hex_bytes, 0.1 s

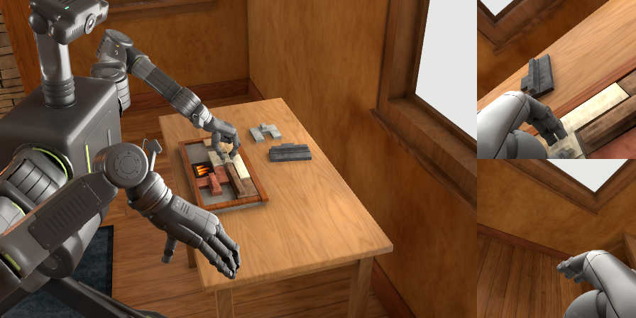R -94 614 645, 0 100 -1, 99 0 -16, 96, tips 15 -12 123, 21 106 124, 4 106 125, -13 107 122, -28 104 102. L -76 861 1373, 4 100 -5, -97 2 -24, 10, tips 14 -34 123, 23 -59 125, 5 -59 125, -10 -43 56, -22 -42 51. Base. Camera 910, -2 54 84, 100 4 0

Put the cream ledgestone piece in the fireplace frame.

8008008008008008000008008008008008008008008008008008008008008008007FC7FD80E800800800FFF800800800800800800800800800800800800800800800800800800
